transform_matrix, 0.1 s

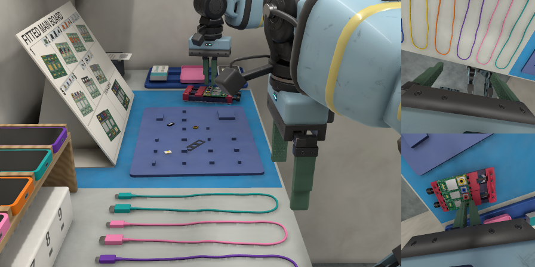R 465 -479 47, -1 0 -100, 98 -21 -1, 8. L 405 225 141, 0 0 -100, 0 -100 0, 110. Base. Camera 537 722 426, -3 -91 -41, -100 4 0
right matrix: 0.210 0.978 -0.011 0.465 0.978 -0.210 -0.002 -0.479 -0.004 -0.010 -1.000 0.047; gripper: 0.008
left matrix: 1.000 0.000 -0.001 0.405 0.000 -1.000 0.000 0.225 -0.001 0.000 -1.000 0.141; gripper: 0.110
base: 0.000 0.000 0.000

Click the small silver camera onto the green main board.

right matrix: 0.210 0.978 -0.012 0.466 0.978 -0.210 -0.004 -0.474 -0.006 -0.011 -1.000 0.056; gripper: 0.020
left matrix: 1.000 0.000 0.000 0.404 0.000 -1.000 -0.001 0.226 0.000 0.001 -1.000 0.142
